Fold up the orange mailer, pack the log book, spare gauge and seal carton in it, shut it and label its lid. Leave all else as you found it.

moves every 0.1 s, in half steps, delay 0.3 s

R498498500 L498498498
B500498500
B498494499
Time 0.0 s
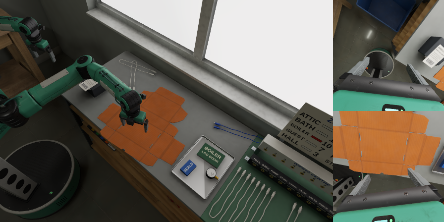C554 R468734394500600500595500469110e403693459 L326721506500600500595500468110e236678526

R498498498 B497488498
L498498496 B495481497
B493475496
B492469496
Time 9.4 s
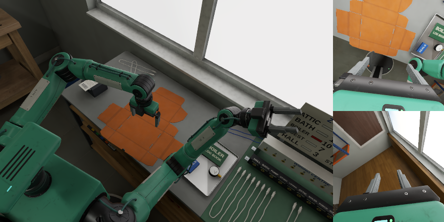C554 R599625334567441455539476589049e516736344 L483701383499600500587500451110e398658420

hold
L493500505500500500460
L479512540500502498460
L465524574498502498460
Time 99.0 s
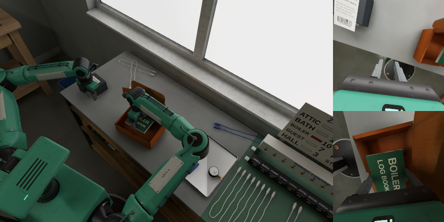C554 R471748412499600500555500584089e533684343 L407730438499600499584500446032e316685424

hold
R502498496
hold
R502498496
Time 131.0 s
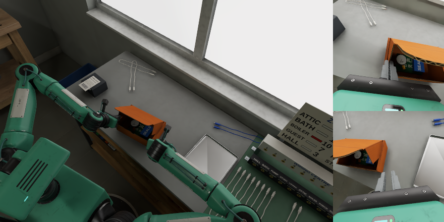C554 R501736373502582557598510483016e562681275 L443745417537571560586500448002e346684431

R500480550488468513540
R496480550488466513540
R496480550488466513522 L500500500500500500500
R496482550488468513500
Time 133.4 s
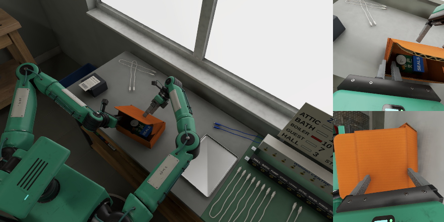C554 R481743420437565457526570566110e528701351 L443744417537571560585500448016e346683431

L452482510491534507500e379506472
L457478509491534507500e391504465
L463476506491532507500
L465474506491532507540
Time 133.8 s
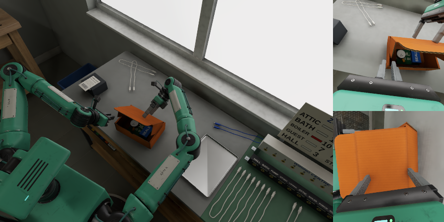C554 R481743420437565457527570566110e528701351 L434737413542575552577500436016e333680428

L465472508491534509540
R500502496 L469470508491534509540
R500508496504500498500 L485464508491532507540
R498514496506500497500 L505460509491532507540
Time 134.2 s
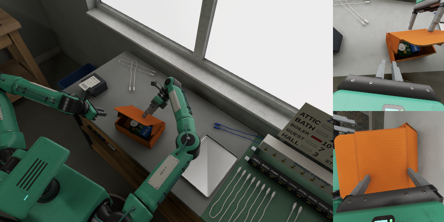C554 R481743420437565457527570566110e528701351 L425732415549580534558499419030e310682420

R499520494509500495500 L521462507493534507534
R499524492511500493500 L534468502493534507500e536480516
R499522492 L541476495491532509500
L544484487491532509500
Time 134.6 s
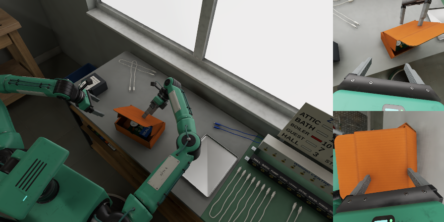C554 R481743420438567459528567568108e529701350 L423724417551585516536495407106e302683416

L545492481491532507500
L543500477491532505500
L543504473491532507500
L543504473491532507500e568498524
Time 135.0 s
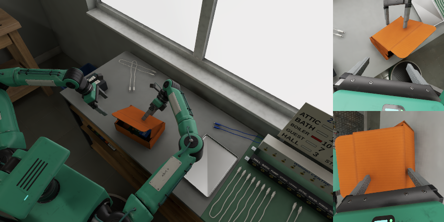C554 R480746419440570462530564571110e531701348 L432719416547588497512490401110e312679420

L543506473491532507500e568500522
L542506473493532507500e570504520
L541506475493534507500e572506519
L541504475491532507500e575508517
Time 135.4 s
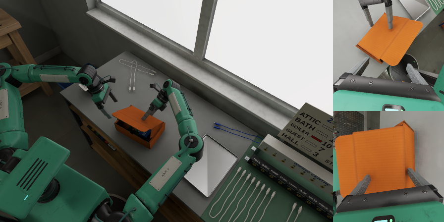C554 R480746419440570462530564571110e531701348 L442720411540589479488483402110e325679426

L541504475491532507500e575512515
L541504475491532507500e579512511
L552506472493526505500e584506506
L556506472496518504500
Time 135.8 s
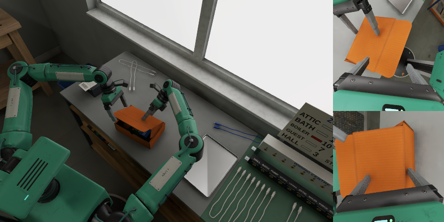C554 R480746419440570462530564571110e531701348 L451722406527589465465475410110e341680430

L537504480
hold
hold
hold
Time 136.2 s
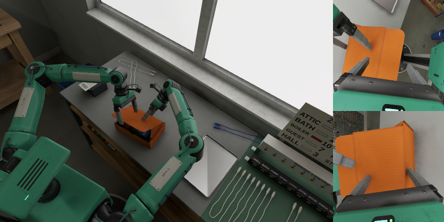C554 R481746419440570462530564571110e531701348 L462723400517588456450469419110e358681431

R498500498
hold
hold
R498500498502500498500
L504508500500502500500
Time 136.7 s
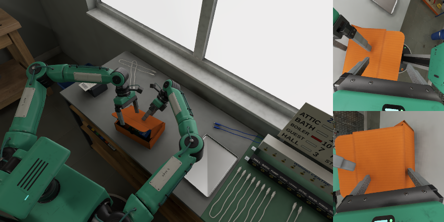C554 R481747419440570462530564571110e531701348 L462723400517588456451469419110e360681431

L514520504
L517526506500502500500
L511522505
L505518505
R498498498500500500500 L504514504
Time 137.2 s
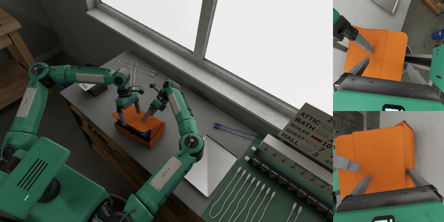C554 R481747419440570462530564571110e531701348 L464726401517588456450469419110e362682431

R500494500496500504500 L504516504506500497500
R500486502491500507500 L505518507515498490500
R498486500489500509500 L505520509524498485500e484486498
R493488495491498507500 L505526511532498482500
